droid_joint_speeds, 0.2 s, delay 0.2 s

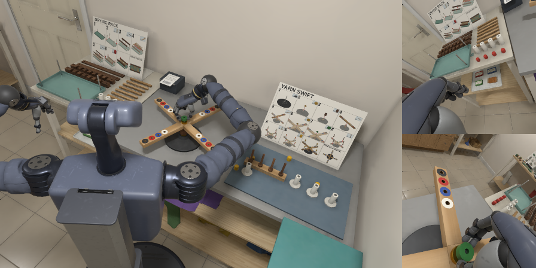R joints 87 45 -79 79 117 -78 -58, 568 -182 139, -1 0 -100, -1 100 0, 27, tips 15 26 124, 24 67 125, 7 67 125, -10 40 66, -21 39 60. L joints 81 98 -50 132 90 -82 37, 381 373 242, 0 0 -100, -100 0 0, 96, tips 15 12 123, 21 -106 124, 4 -106 125, -13 -107 122, -28 -104 102. Torso joints 620. Base. Camera -444 -218 1009, 72 -4 -69, 1 -100 7

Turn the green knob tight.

[0.21, 0.30, -0.33, 0.78, -1.15, 0.68, 2.33, 0.94, 0.002, 0.025, -0.008, -0.001, -0.017, 0.000, -0.002, -0.010, -0.004, 0.000, 0.000, -0.007, 0.003, 0.003, -0.007, -0.01, 0.01, -0.02, 0.00, -0.01, 0.03, -0.01, 0.00, 0.000, 0.000, 0.000, 0.000, 0.000, 0.000, 0.000, 0.000, 0.000, 0.000, 0.000, 0.000, 0.000, 0.000, 0.000, 0.007, 0.000, 0.000, 0.00]
